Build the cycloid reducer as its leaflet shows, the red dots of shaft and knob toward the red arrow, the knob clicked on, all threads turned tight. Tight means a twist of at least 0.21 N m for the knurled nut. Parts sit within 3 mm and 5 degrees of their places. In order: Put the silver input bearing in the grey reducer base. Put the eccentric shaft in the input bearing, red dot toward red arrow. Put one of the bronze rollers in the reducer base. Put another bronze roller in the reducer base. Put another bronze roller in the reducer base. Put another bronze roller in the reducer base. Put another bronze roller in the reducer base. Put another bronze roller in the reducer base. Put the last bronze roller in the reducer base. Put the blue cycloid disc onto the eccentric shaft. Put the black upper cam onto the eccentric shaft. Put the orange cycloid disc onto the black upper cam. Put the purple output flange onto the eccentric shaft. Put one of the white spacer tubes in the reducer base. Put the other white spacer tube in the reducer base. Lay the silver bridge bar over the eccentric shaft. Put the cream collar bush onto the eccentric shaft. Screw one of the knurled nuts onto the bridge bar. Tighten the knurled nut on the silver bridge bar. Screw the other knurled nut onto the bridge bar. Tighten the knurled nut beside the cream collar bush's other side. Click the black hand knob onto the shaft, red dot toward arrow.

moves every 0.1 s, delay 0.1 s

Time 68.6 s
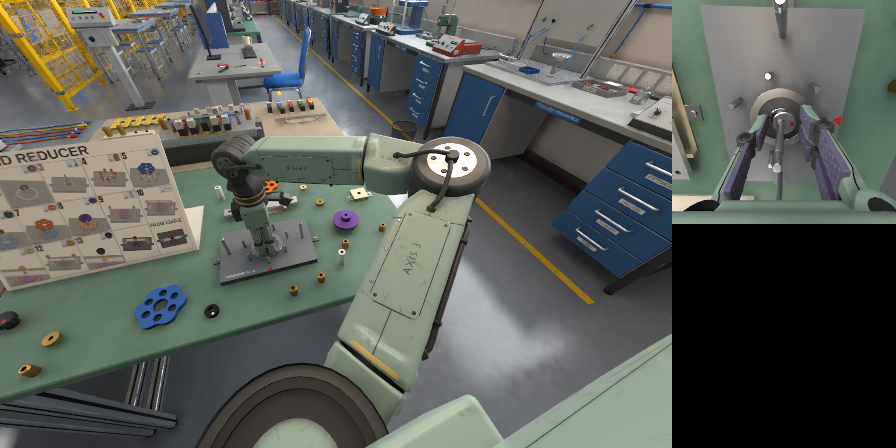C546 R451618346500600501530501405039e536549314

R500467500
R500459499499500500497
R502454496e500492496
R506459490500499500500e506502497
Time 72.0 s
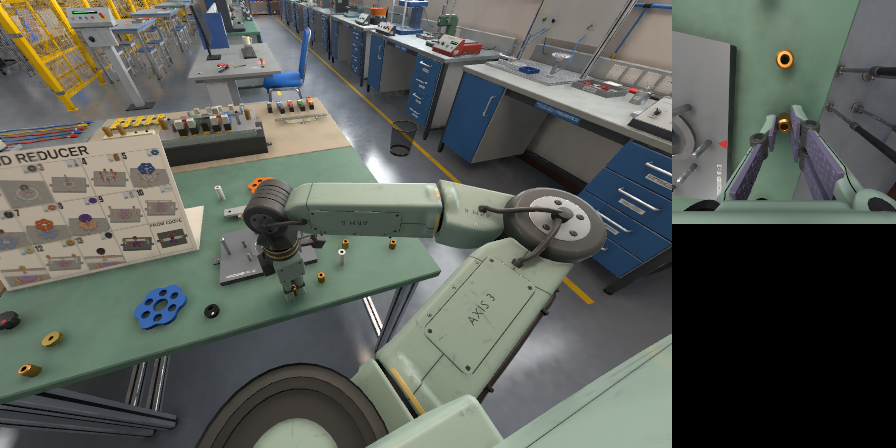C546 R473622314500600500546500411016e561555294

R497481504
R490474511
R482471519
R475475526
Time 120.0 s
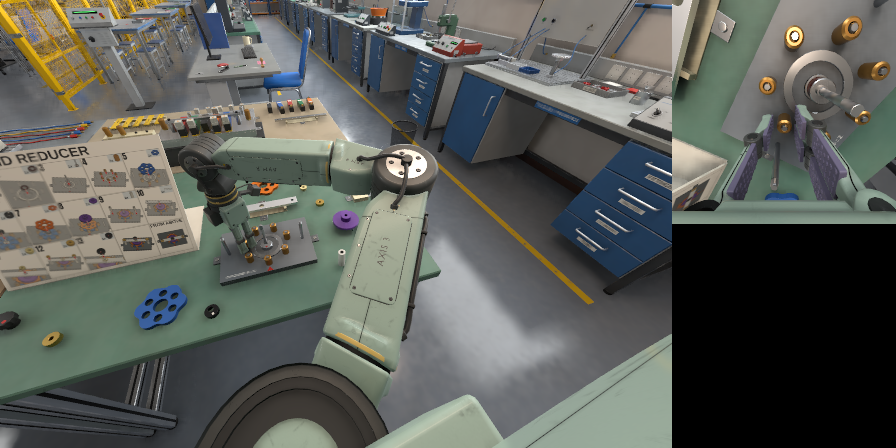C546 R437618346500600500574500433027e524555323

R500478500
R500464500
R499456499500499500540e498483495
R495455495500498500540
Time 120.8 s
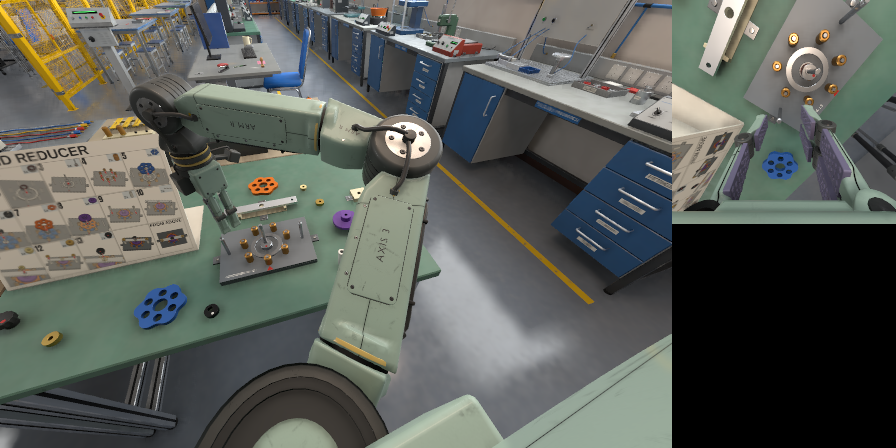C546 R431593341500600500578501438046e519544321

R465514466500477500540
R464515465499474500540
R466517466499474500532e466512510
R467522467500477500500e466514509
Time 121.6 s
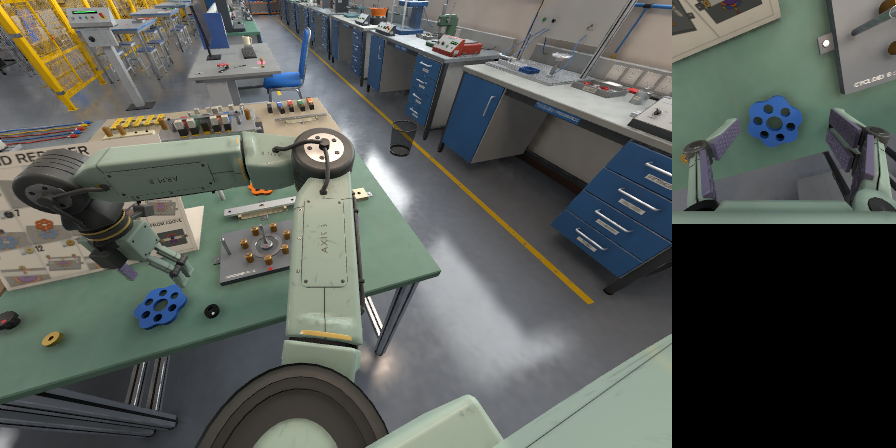C546 R402610312500600500600500498105e491553328

R497517497500499501500
R500509499
R500503500
hold
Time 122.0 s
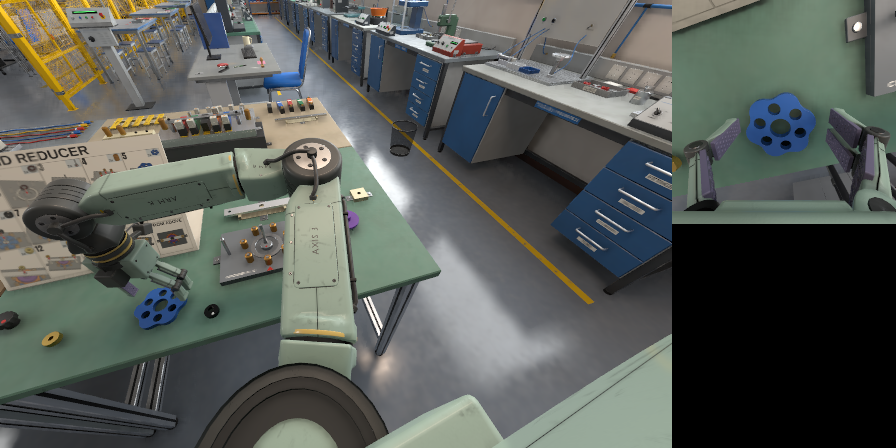C546 R400618310500600501600500502105e488556329

hold
R500507501500501500500
R499513501
R499514501
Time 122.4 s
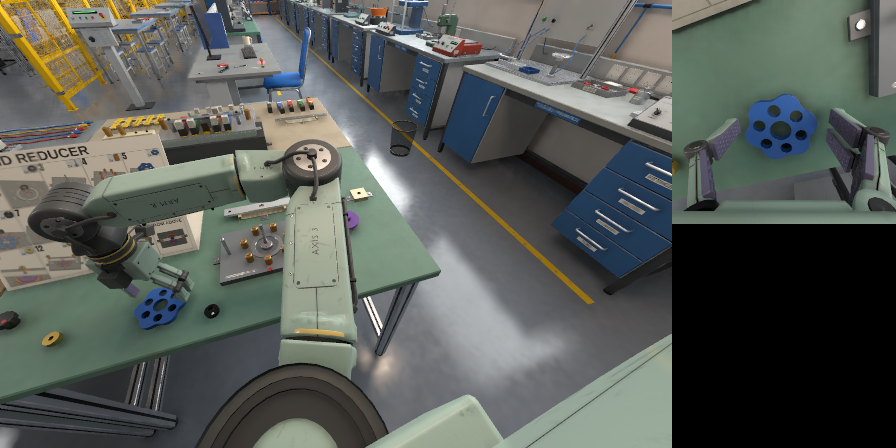C546 R400620310500600501600500501105e488557329

R500512501
R500507500
hold
hold
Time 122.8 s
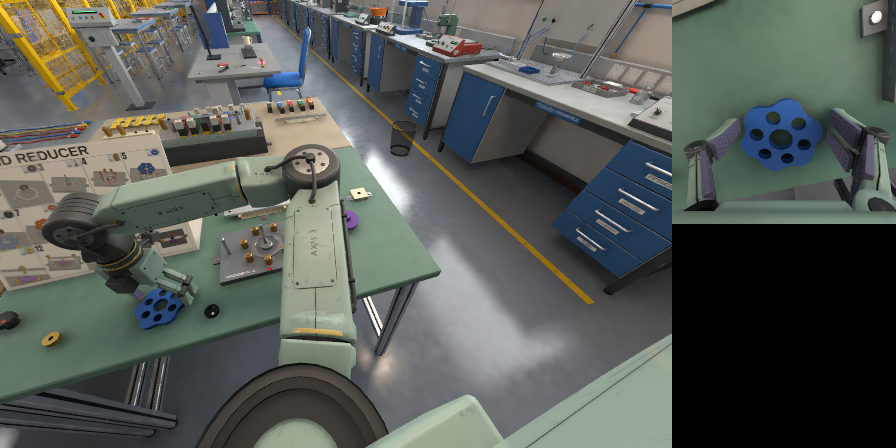C546 R400625311500600500600500501105e488559330

R500500500500500500479
hold
hold
hold
hold
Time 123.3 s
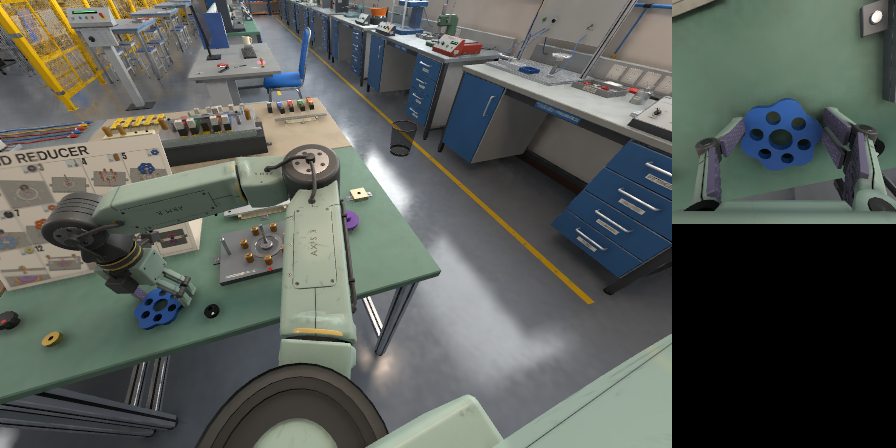C546 R400625311500600500600500501093e488559330

hold
hold
hold
hold
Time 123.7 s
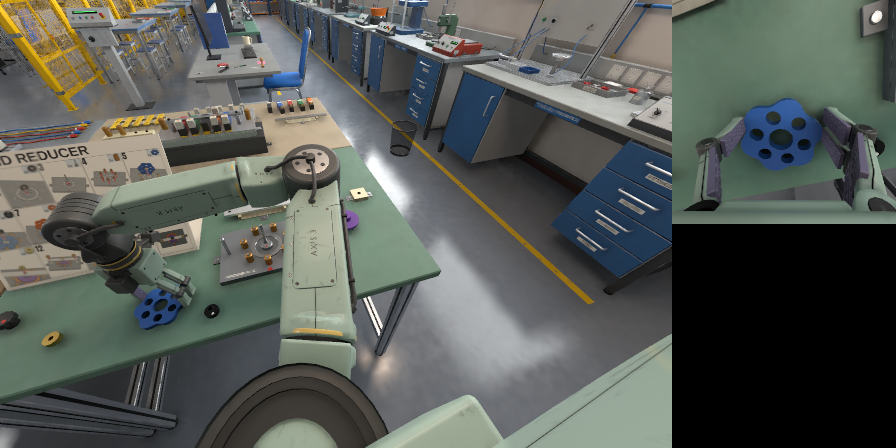C546 R400625311500600500600500501093e488559330

hold
R502489501
R504476503500502500500
R511465507500505500500
R520460513499509500500
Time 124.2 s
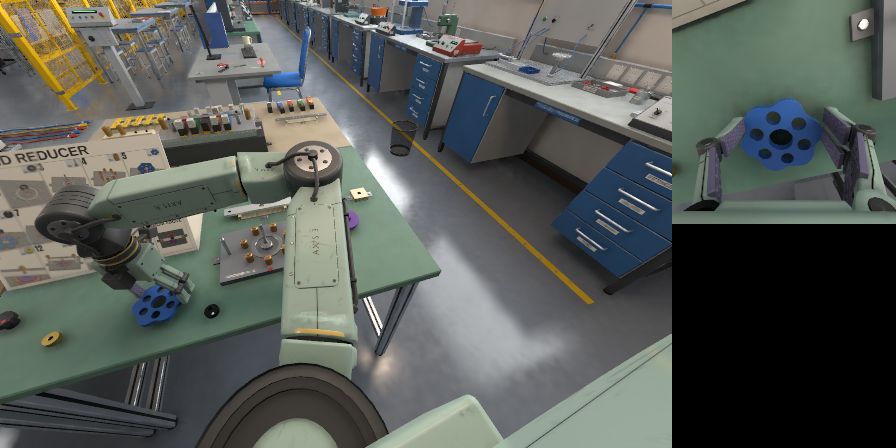C546 R400620311500600501600500500093e489556329

R529462519499514500500
R535468523500519500500
R539473526500524499500e540489491
R541477527500526499500e540490489
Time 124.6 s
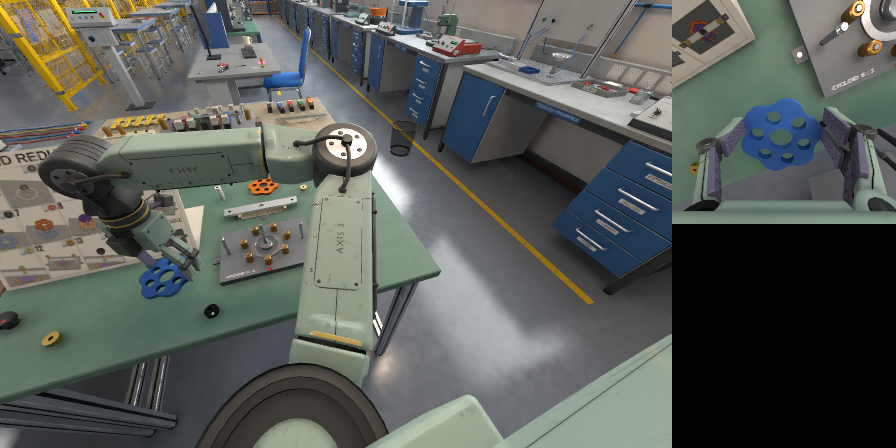C546 R412604319499600500598501479093e503548326

R541481527500527500500
R544483529500529500500
R544484529499527499500
R543484529499525499500
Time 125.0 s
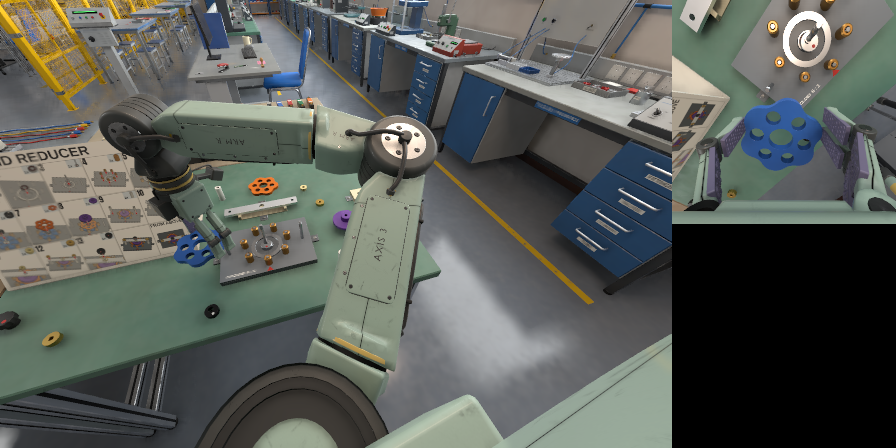C546 R431595331499600501581501441093e521544320

R543488529500523500500
R543496528501519500500e529502485
R533516521500512499500
R521535515500507499500
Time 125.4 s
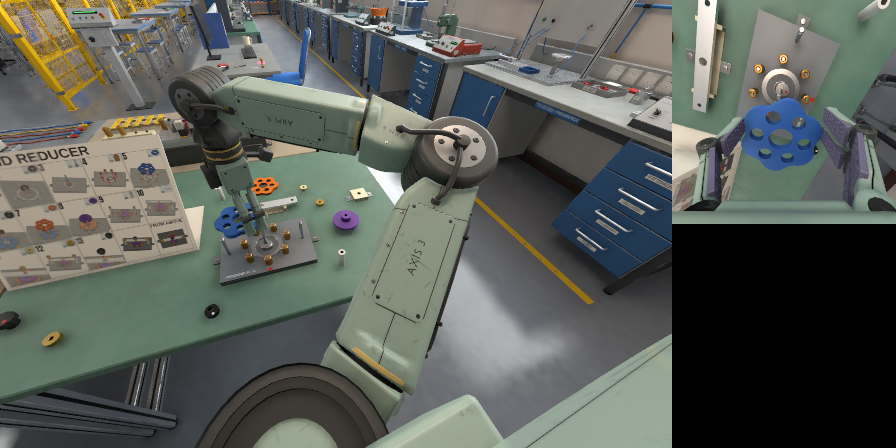C546 R448590342499600500558501419093e535542312

R510544507
R503541502500501500500
R500531499
R499520499
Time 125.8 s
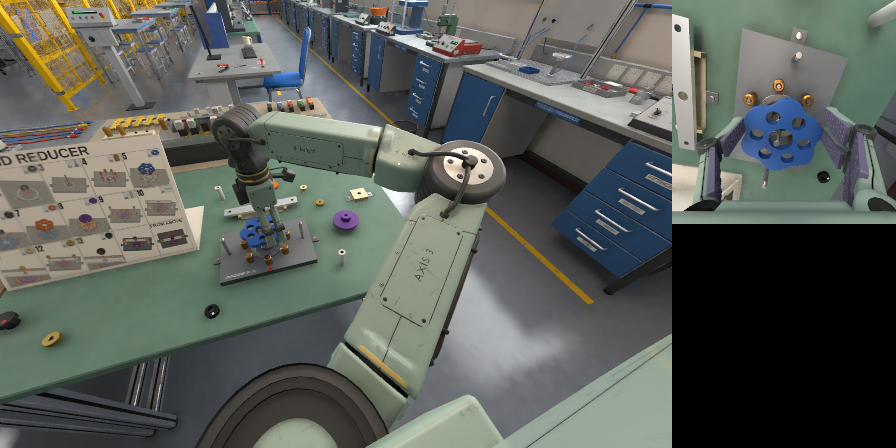C546 R456608347500600500550500413093e539550312

R499509500
hold
hold
R500502500
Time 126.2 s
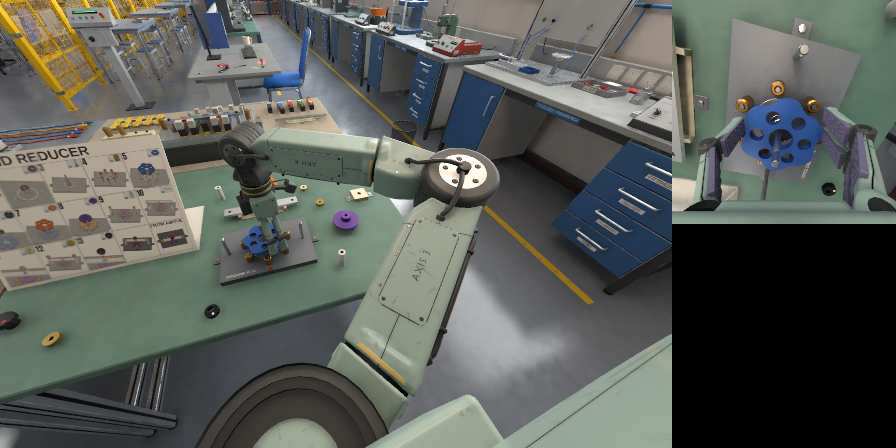C546 R456613347500600500550500413093e540552313

R500504500501500500500
R500505500
R500504500
R500503500
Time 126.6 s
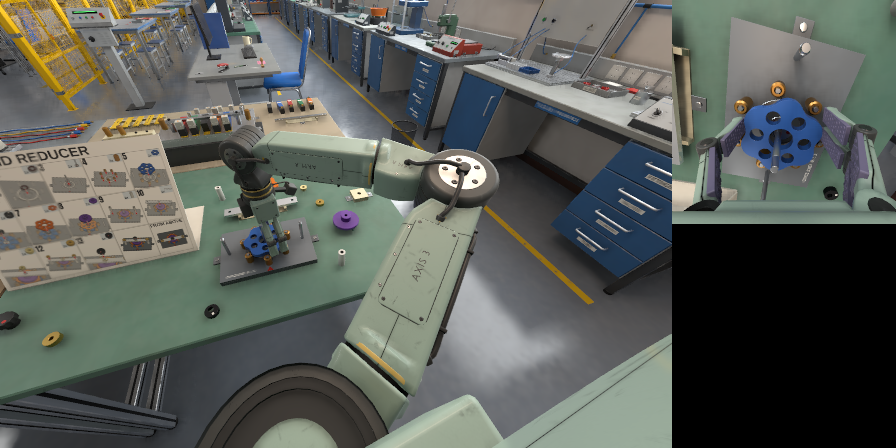C546 R456615347500600501550501413093e540553313

hold
hold
hold
R500502500
R500505500
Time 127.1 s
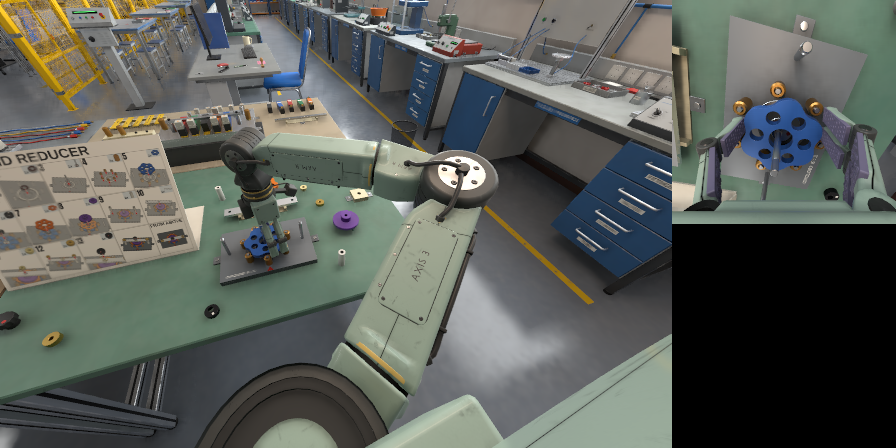C546 R456616347500600501550501413093e540553313

R500506500
R500506500
hold
hold
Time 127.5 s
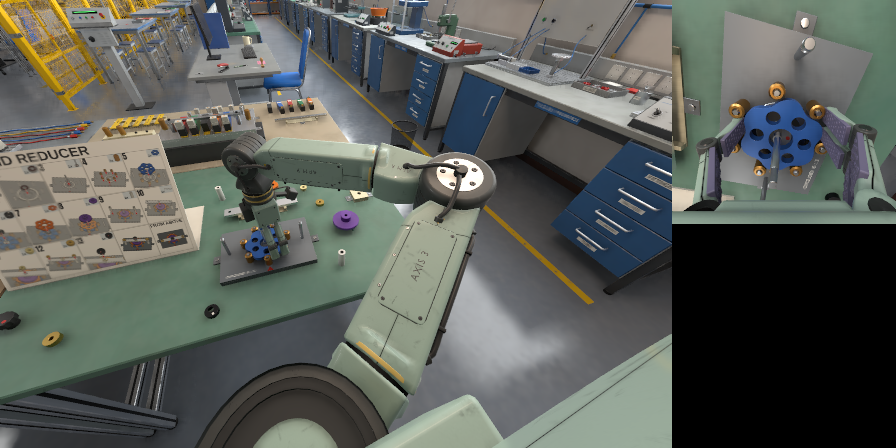C546 R456618347500600501550500413093e540554314

hold
R500503500
R500506501500500500510
R500504500500500500506
R500501500
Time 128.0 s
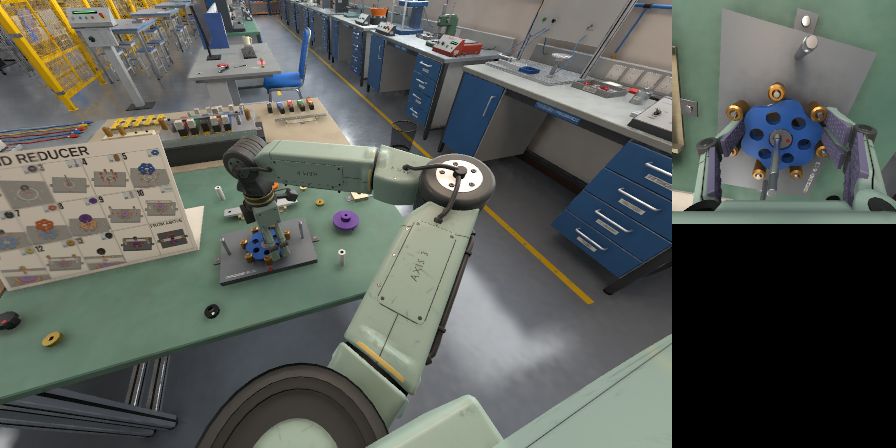C546 R456620347500600501550500413093e540555314

hold
hold
hold
R500490500
R500477500
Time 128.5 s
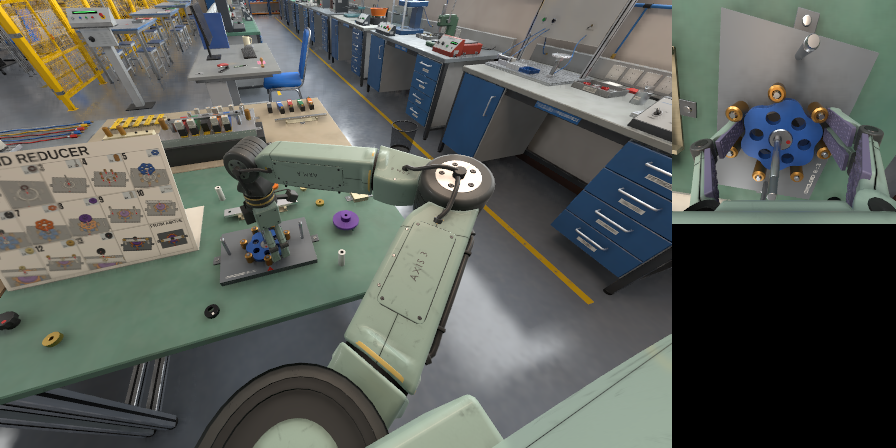C546 R456620347500600501550500413099e540555314

R500464500e498487497
R500456499500499500460
R497454494500499500460
R492459486499498500460
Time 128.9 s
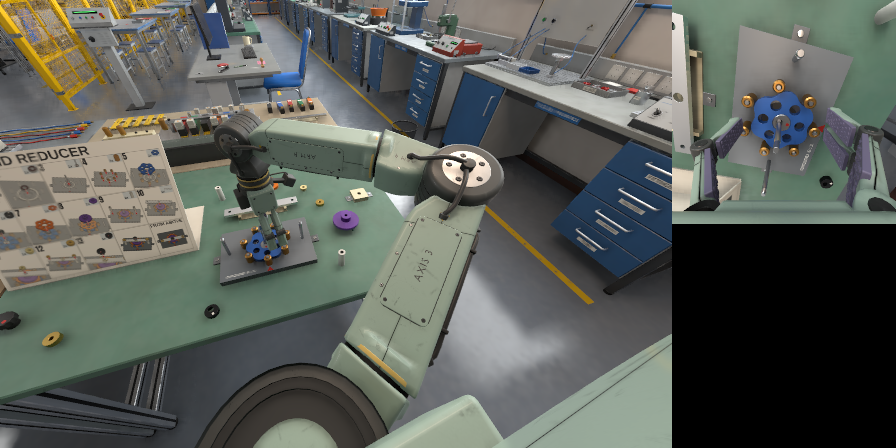C546 R456606347500600501550501414098e539549312

R483477473499493500460
R476496462500487500463
R473507456500482500500
R474509456499478500500e484505511
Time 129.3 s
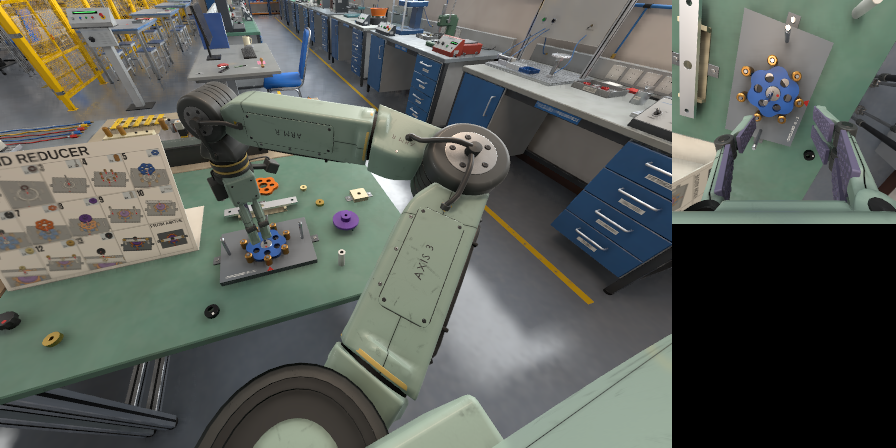C546 R449595336500600501559501419067e536543312

R474510456499476500500e480508514
R474512457499475500500
R475517459499477500500
R476523461500480500500
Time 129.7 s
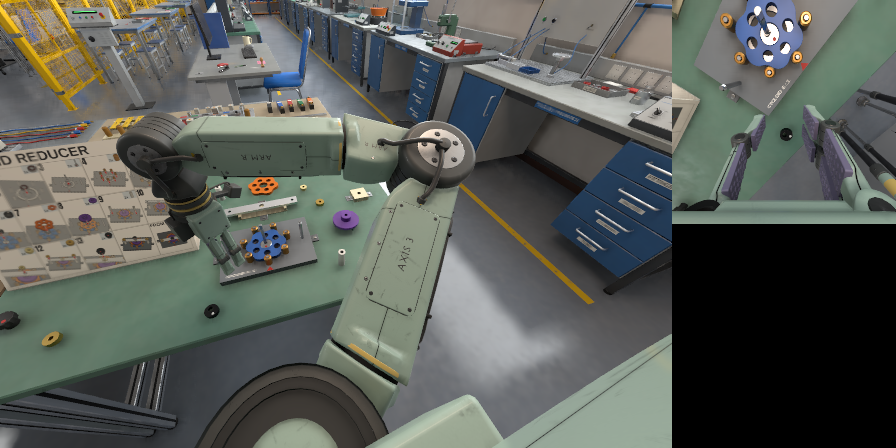C546 R438599317500600501583500445047e528545317

R482527470500486501500
R488529480499492501500
R494525489
R497518496
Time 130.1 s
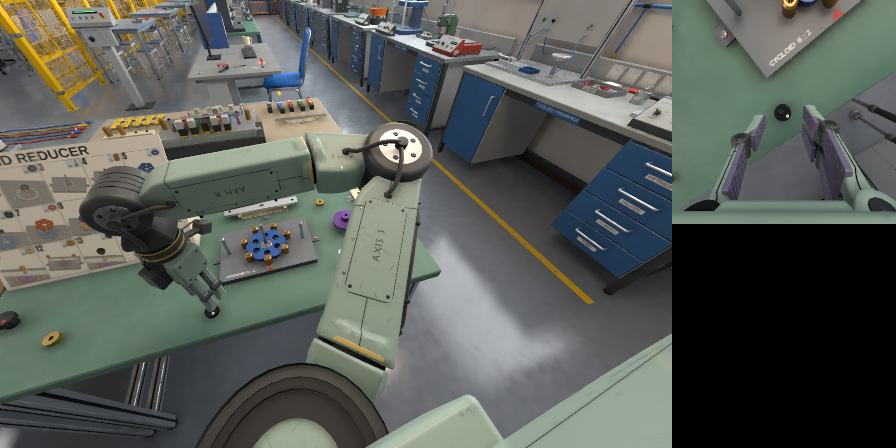C546 R429611303500600501594500465047e517548323

R499509499
hold
R500500500500499500500
hold
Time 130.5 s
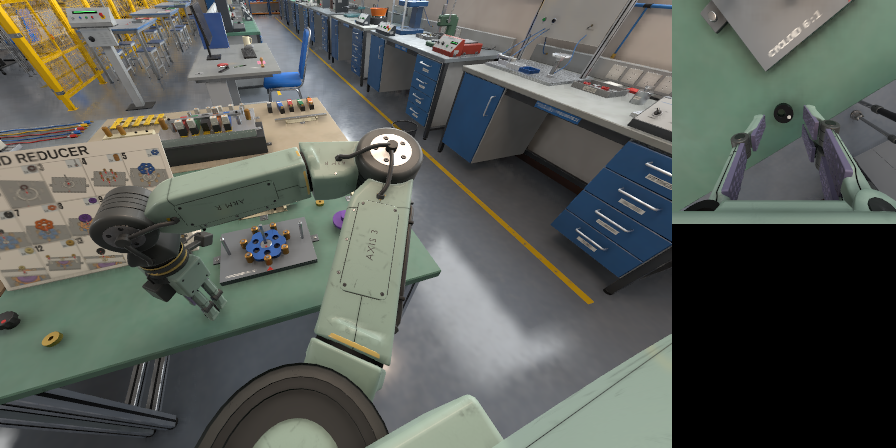C546 R429616302500600500594500465047e516550324

hold
R500508500
R500516501
R500517501e498510503
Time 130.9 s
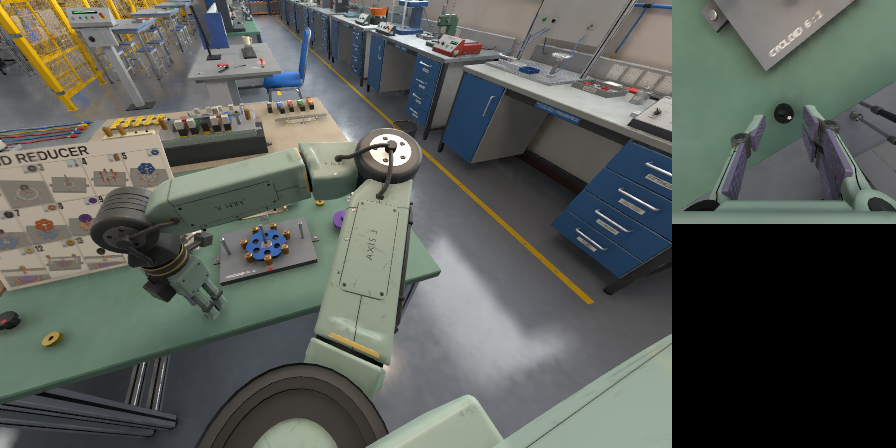C546 R428617302500600500594500466047e516550324

R500513500e499510503
R500507500
R500503500
hold
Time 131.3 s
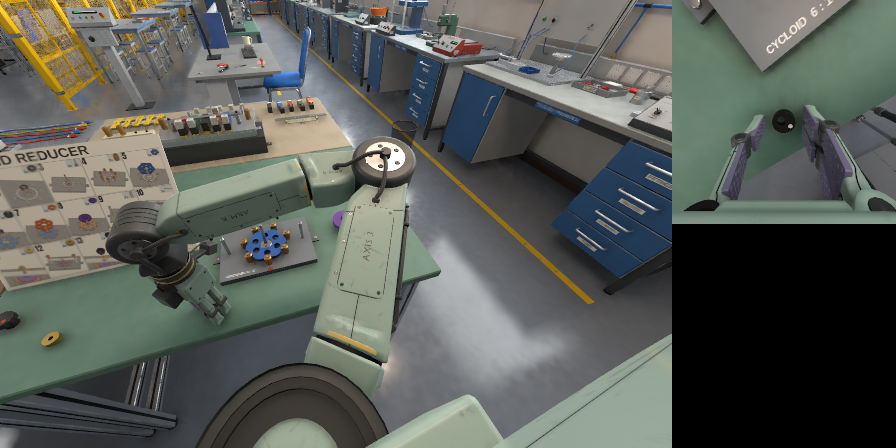C546 R428623302500600500594500466047e516554325

R500500500500500500471
hold
hold
hold
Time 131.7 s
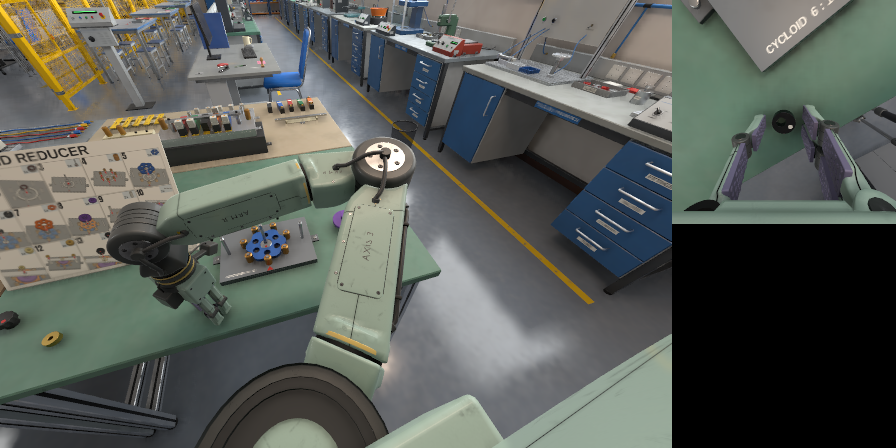C546 R428623302500600500594500466044e516554325

hold
hold
hold
hold
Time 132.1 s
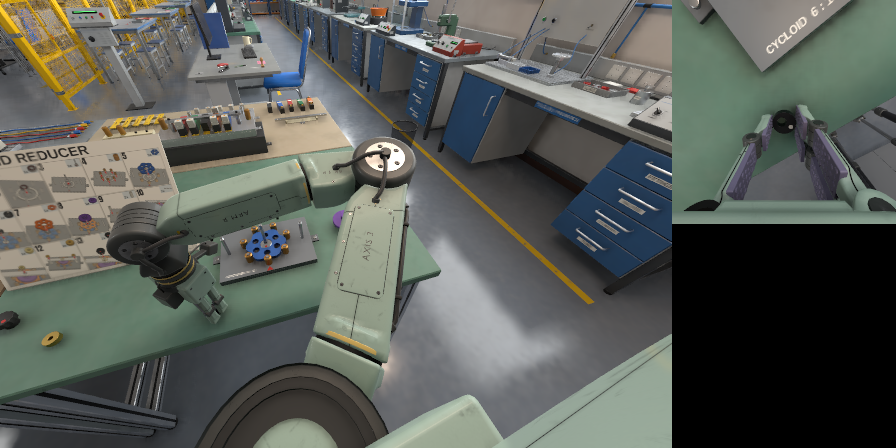C546 R428623302500600500594500466028e516554325

hold
hold
R501489501
R502478504500496500500
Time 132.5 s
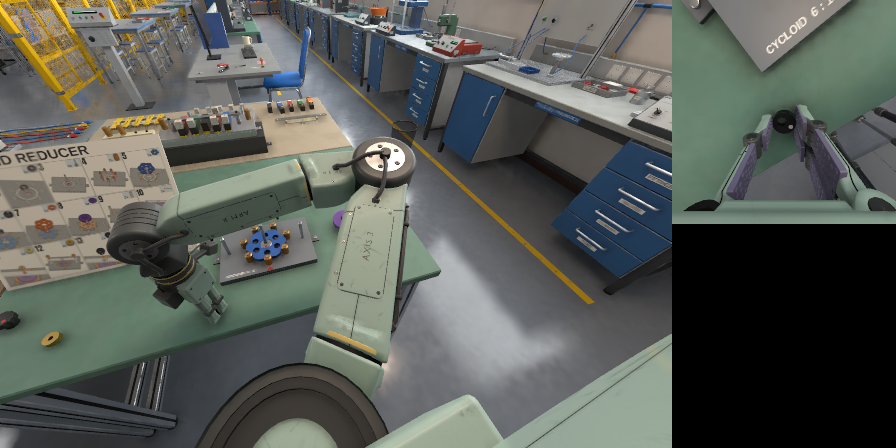C546 R428623302500600500594500466028e516554325

R506471512500482500500
R509468520500467500500
R511473523500459500500
R512479523500454499500e512514500
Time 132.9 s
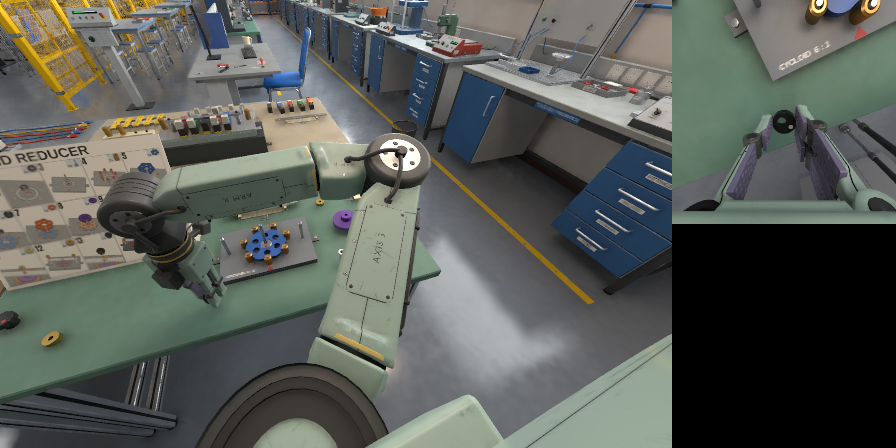C546 R431611308500600500600501492028e520552323

R511485522500454499500e509516501
R510488521500453500500e509504497
R509491520501453500500e509499496
R510491520501453500500e508495495
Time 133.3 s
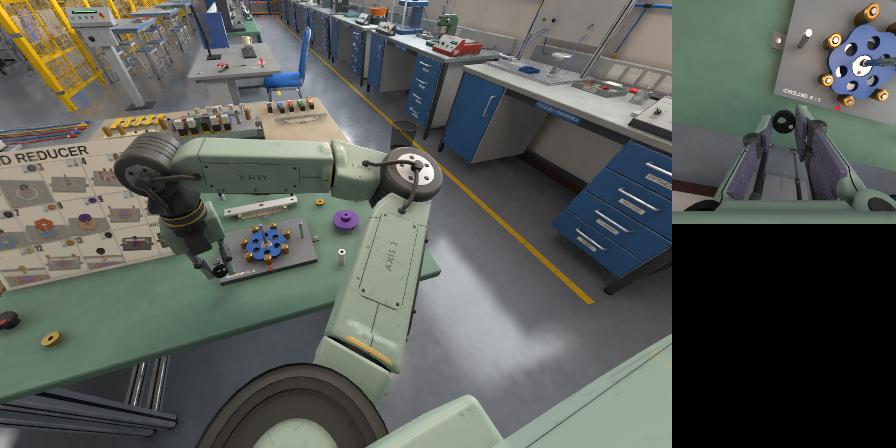C546 R436603317500600499580501559028e525556322

R510491521500452500500e509493494
R511491521500452500500e509488492
R511491522501452500500e508496495
R511491523501453500500e506497496
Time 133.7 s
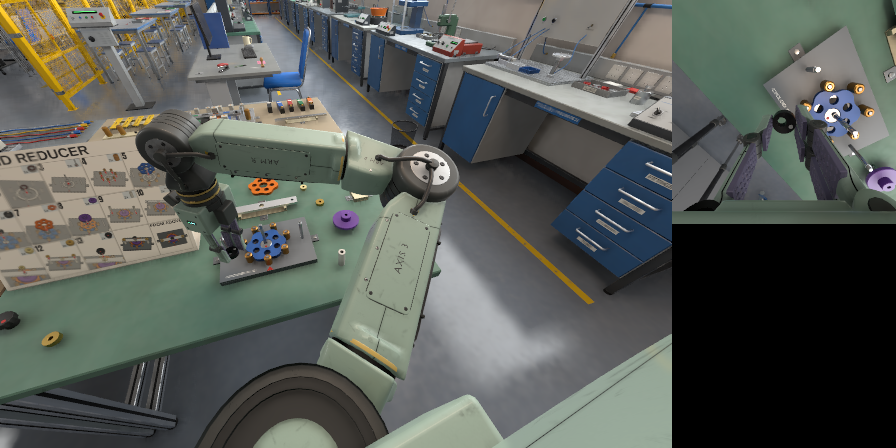C546 R440599326500600499521501598028e529553320

R512490525500453500500e506496496
R514490528500454500500e506494495
R516492532501461500500e506493494
R515497532501471500500e505499497
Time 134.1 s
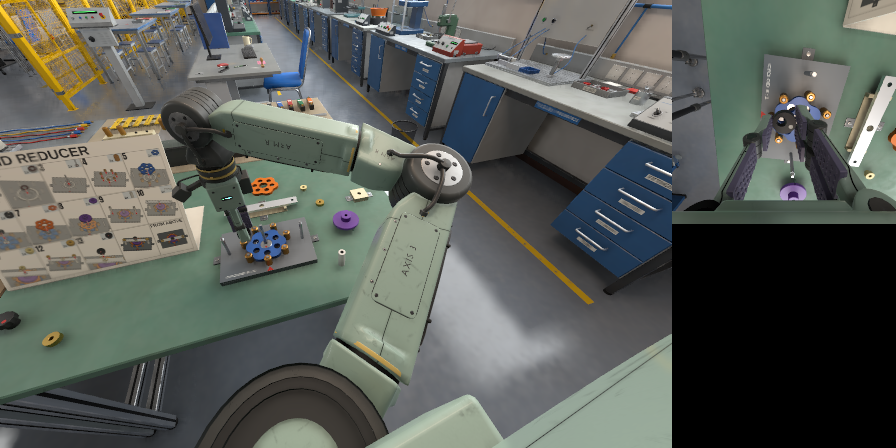C546 R446595338500600499452500588028e532553318

R510504522501484500500e503506500
R505511511501494499500
R502508503
R500502500500500500500
